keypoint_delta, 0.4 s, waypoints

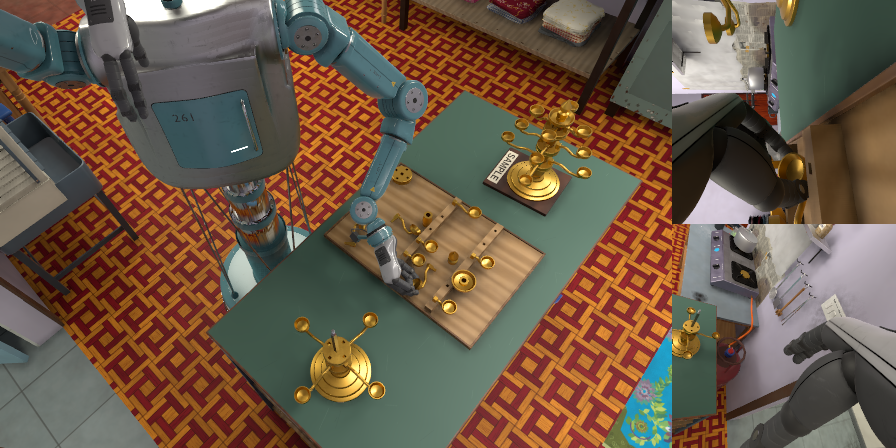R -331 484 579, 0 100 0, 15 0 -99, 96, tips 15 -12 123, 21 106 124, 4 106 125. L 122 1084 514, 71 68 -19, 9 19 98, 17, tips 15 -21 124, 16 -64 125, 6 -43 72. Base. Camera 1939, -5 84 54, 100 7 0

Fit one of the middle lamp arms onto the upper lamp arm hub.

R500500500 L507441470485510486488516516t501481495i503519494m500500495 B500500500
